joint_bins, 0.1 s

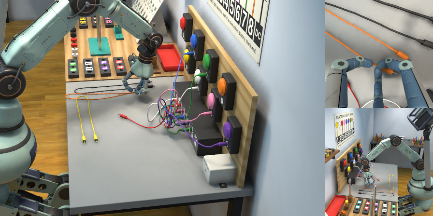R joints -20 31 88 2 60 25, 450 193 31, -22 3 -98, 97 -10 -22, 11, tips 0 -24 134, 8 0 136, -8 2 136. Torso joints 105. Base. Camera 202 -1495 988, 18 84 -52, 98 -19 4

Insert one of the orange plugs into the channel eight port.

134 117 139 128 129 122 12 128 128 128 128 128 128 128 128 128 128 128 128 128
